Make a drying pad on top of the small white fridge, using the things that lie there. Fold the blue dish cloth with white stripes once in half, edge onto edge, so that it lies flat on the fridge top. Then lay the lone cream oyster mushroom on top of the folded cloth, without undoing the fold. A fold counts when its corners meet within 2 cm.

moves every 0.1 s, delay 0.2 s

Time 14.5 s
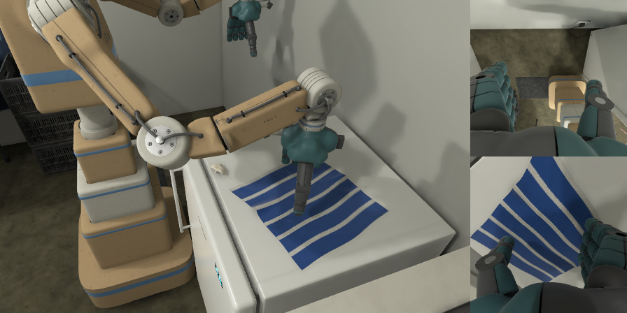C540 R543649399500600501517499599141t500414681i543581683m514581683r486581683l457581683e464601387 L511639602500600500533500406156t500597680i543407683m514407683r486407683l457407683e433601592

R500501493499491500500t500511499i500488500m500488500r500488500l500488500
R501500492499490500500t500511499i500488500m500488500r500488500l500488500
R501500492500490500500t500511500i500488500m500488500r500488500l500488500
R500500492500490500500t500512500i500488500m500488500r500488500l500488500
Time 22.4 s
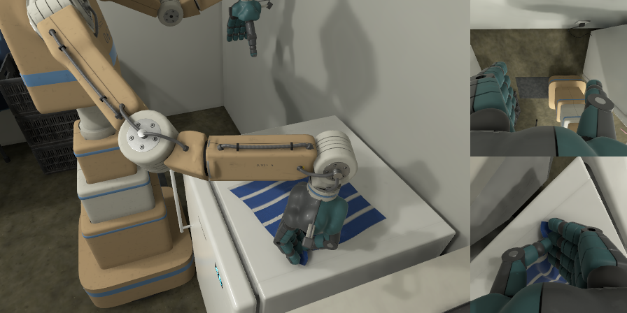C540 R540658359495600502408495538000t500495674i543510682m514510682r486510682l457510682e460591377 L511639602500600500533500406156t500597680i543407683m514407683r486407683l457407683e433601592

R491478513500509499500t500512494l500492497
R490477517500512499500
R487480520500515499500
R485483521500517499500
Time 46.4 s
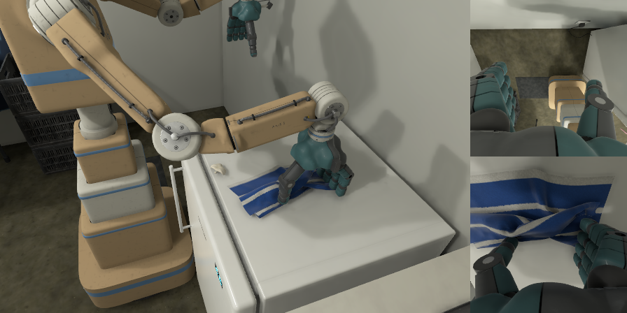C540 R550659403501600500591499542129t500419680i543573684m514573684r486573684l457573684e469605397 L511639602500600500533500406156t500597680i543407683m514407683r486407683l457407683e433601591

R502505505501498499500t500495500i500505500m500509499r500505500l500505500
R502505505t500495500i500506500m500510499r500506500l500505500
R501505504501499499500t500495500i500506500m500510499r500507500l500504500
R501505504t500496500i500505500m500506499r500506499l500503500
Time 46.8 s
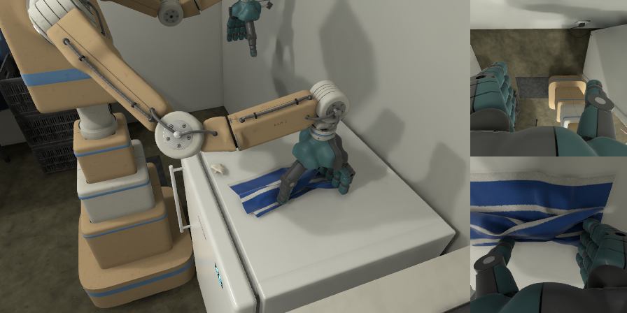C540 R552659404501600500590499543143t500412680i543580684m514580684r486580684l457580684e470605399 L511639602500600500533500406156t500597680i543407683m514407683r486407683l457407683e433601591

R501505505500499499500m500502500
R501505504t500501501
R500504503t500508503i500498501m500498501r500498501l500497501
R499496503t500515504i500495501m500495501r500495501l500495501
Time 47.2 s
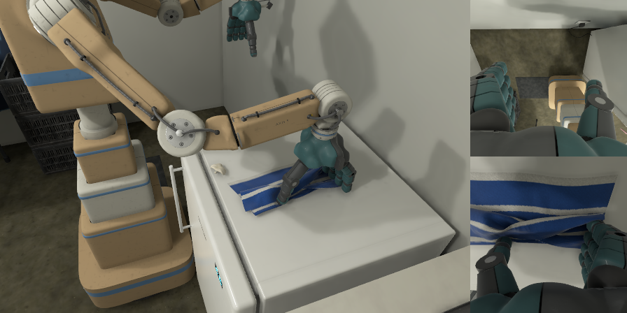C540 R553659405500600500590500544155t500406679i543586683m514586683r486586683l457586683e471604400 L511639602500600500533500406156t500597680i543407683m514407683r486407683l457407683e433601591

R499487503t500521506i500492502m500492502r500492502l500492502
R500479502500499500500
R500475502t500496498i500503499m500503499r500503499l500503499
R500476503500500501500
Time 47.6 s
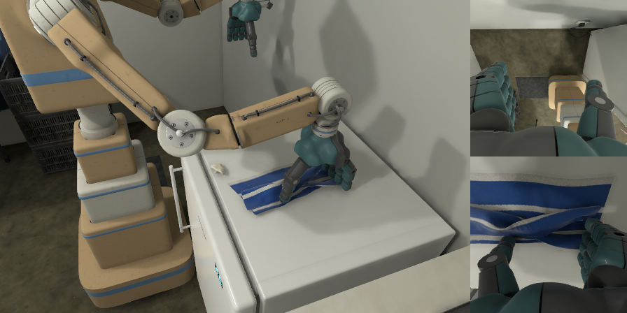C540 R553656405501600500590499544140t500416682i543582685m514582685r486582685l457582685e471604399 L511640602500600500533500406156t500597680i543407683m514407683r486407683l457407683e433601591

R500480503
R500489502
R500498502
hold
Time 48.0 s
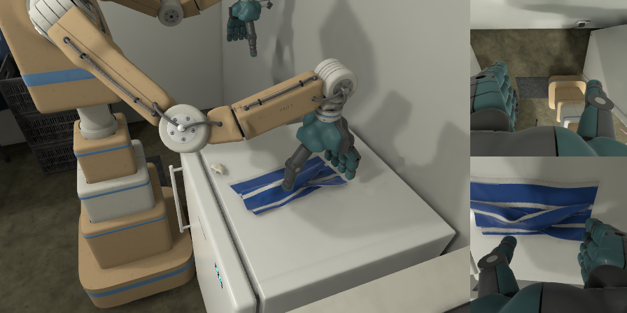C540 R553646405501600500589499545143t500415682i543584684m514584684r486584684l457584684e473599398 L511639602500600500533500406156t500597680i543407683m514407683r486407683l457407683e433601592

hold
R497501503500504501500t500502500i500498500m500498500r500498500l500498500
R494501503500509501500t500508500i500492500m500492500r500492500l500492500
R492502502500513500500t500511500i500488500m500488500r500488500l500488500
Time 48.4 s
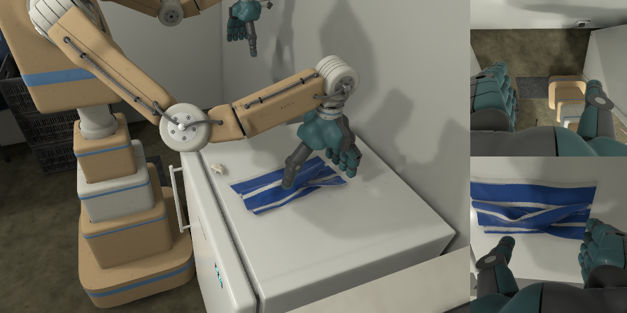C540 R553645405500600500589500545146t500413681i543585684m514585684r486585684l457585684e473599398 L511639602500600500533500406156t500597680i543407683m514407683r486407683l457407683e433601592

R491502501500514500500t500511500i500489500m500489500r500489500l500489500
R491502501500515500500t500510500i500489500m500489500r500489500l500489500
R491502502500515500500t500510500i500489500m500489500r500489500l500489500
R490502502500515501500t500510500i500489500m500489500r500489500l500489500
